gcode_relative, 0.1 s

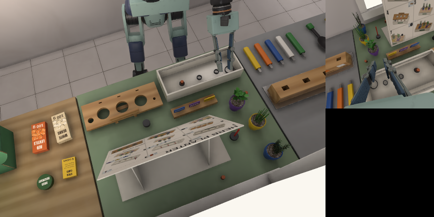R 477 237 137, 64 6 -76, 10 -99 2, 27. Base. Camera 970 -9 891, -42 -1 -91, 11 99 -5

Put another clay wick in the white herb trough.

G91 G1 X7.6 Y17.9 Z-7.2 A0.0 B0.1 C4.3 S26.6
